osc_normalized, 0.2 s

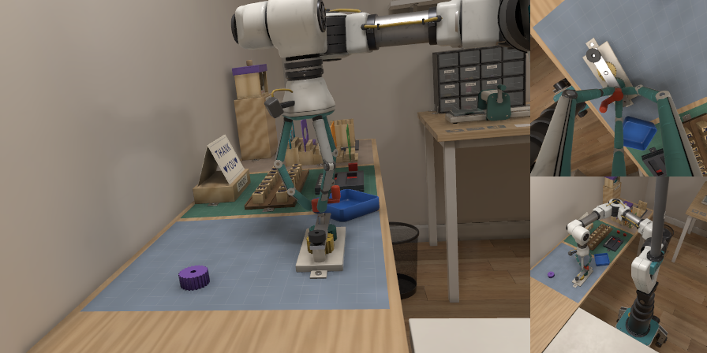R 447 66 75, 0 0 -100, 52 -85 0, 15, tips 0 -15 199, 11 7 199, -11 7 199. Camera 339 811 311, 24 -94 -23, -97 -22 -12

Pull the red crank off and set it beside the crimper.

[0.135, -0.095, -0.020, 0.001, -0.001, -0.020, 1.00, 0.000, -0.006, 0.006, 0.007, 0.006, 0.006, -0.006, 0.000, 0.006]
